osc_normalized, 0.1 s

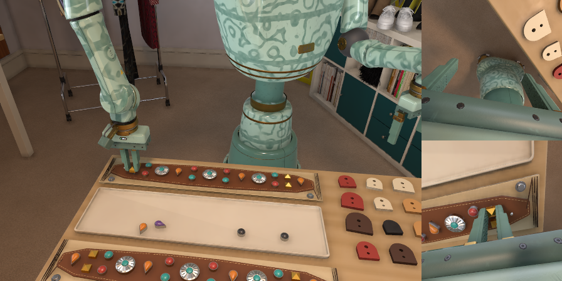R 100 -531 42, 0 0 -100, -58 -81 0, 15. L 408 172 101, 0 0 -100, 0 -100 0, 110. Base. Camera 845 -683 628, -73 39 -57, 48 88 -1

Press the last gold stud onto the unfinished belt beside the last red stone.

[0.000, 0.000, 0.000, 0.000, 0.000, 0.000, 1.00, 0.000, 0.000, 0.000, 0.000, 0.000, 0.000, -1.00, 0.000, 0.000, 0.000]
